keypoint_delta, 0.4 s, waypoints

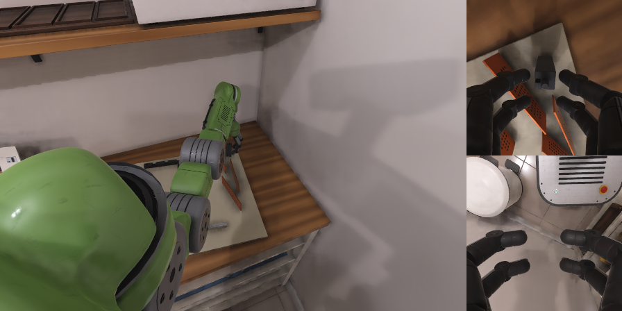R 237 831 -93, 1 100 0, -78 0 63, 34, tips 19 -25 130, 18 25 131, -18 25 131, -18 -25 130. L -22 649 670, 0 100 0, 99 0 -16, 32, tips 19 24 146, 18 -24 147, -18 -24 147, -18 24 146. Base. Head 39 46. Camera 1599, 0 72 70, 100 0 0

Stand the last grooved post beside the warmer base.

R500500500500500500500500500t500500500i500500500m500500500r500500500 L500500499493500502507500502t500495500i500506500m500506500r500495500 B500500500 E499500
